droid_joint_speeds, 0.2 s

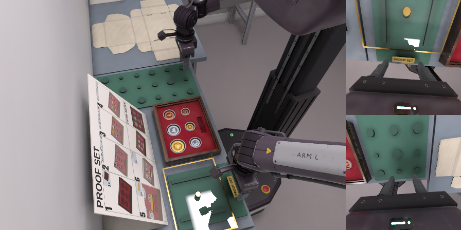R joints -38 -3 17 119 -45 -78 37, 234 -259 90, 0 1 -100, -15 -99 -1, 49. L joints 64 57 -123 107 -38 -28 123, 281 257 52, 0 0 -100, -15 -99 0, 81. Torso joints 942. Base. Camera 562 462 822, -21 -55 -81, -93 37 -1

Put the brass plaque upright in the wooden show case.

[0.15, -0.31, 0.68, -0.08, -0.61, 0.05, -0.14, 0.55, -0.01, -0.01, 0.00, -0.01, 0.00, 0.00, 0.00, 0.26, 0.003, 0.000, 0.000, 0.00]
